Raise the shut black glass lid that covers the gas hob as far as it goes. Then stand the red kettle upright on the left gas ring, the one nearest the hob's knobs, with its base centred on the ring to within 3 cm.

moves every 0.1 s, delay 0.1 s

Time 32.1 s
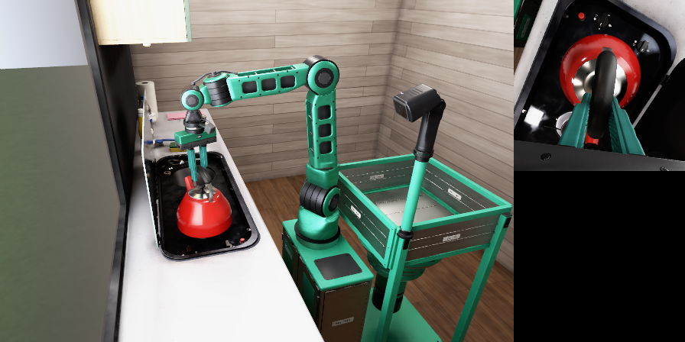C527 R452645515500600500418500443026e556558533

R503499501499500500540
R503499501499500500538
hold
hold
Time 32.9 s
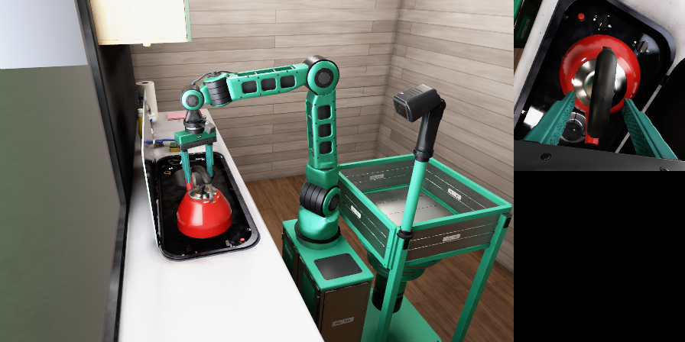C527 R452645515501600499418500443072e556558533

R505472501
R507463502
R512458503
R516459504500500500500
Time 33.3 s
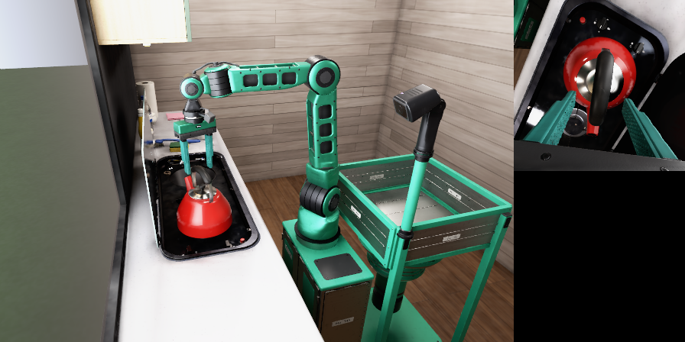C527 R452634515501600498418500443072e557558534

R515473505
R514487506
R515494505
R515494504
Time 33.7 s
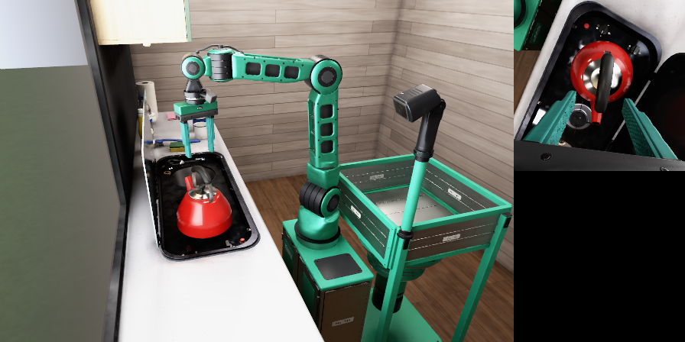C527 R454621516501600498418499443072e559558535

R512493503501500501500e491500489
R510494503e486501485
R510496502e482501483
R510498502e481501484
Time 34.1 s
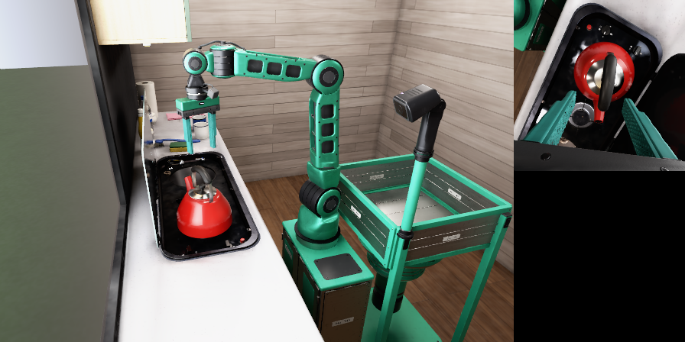C527 R456618517501600499418500443072e560558534

R509497503e483501487
R507496502e487501491
R507495501e492500492
R509494502502500500500e496500493
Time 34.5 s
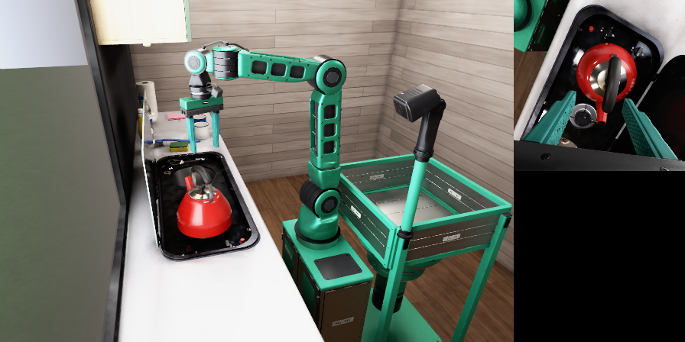C527 R459618517500600498418499443072e561558533

R512493504e498500494
R512494504
hold
hold
